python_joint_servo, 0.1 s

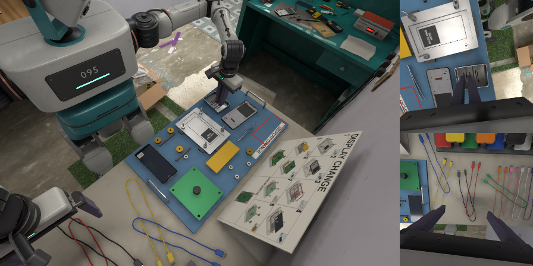R joints 110 46 -87 95 106 -106 51, 460 -241 1059, 0 0 -100, 0 -100 0, 128. L joints 85 94 -82 127 92 -92 -56, 312 406 905, 0 0 -100, -100 -2 0, 10. Torso joints 325. Base. Camera 661 -81 1598, -35 39 -85, 65 76 8
right.servo_j([1.924, 0.809, -1.521, 1.653, 1.847, -1.850, 0.889])
right.gripper.move(0.128)
left.servo_j([1.483, 1.642, -1.436, 2.214, 1.602, -1.600, -0.983])
left.gripper.move(0.010)
torso.move(0.325)
base.move(0.000, 0.000, 0.000)

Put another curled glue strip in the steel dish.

right.servo_j([1.924, 0.809, -1.521, 1.652, 1.847, -1.850, 0.889])
left.servo_j([1.491, 1.636, -1.408, 2.121, 1.618, -1.636, -1.067])
